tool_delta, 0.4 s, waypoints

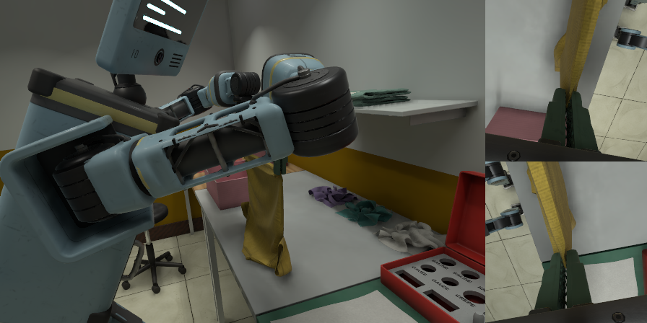R 70 200 710, -7 100 -1, 96 7 28, 4. L -5 201 943, -6 100 1, -96 -6 -28, 4. Base. Camera 466, -2 24 97, 100 10 0

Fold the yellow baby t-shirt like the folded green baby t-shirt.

R500434452508499500502 L498565452492502500502 B500500500
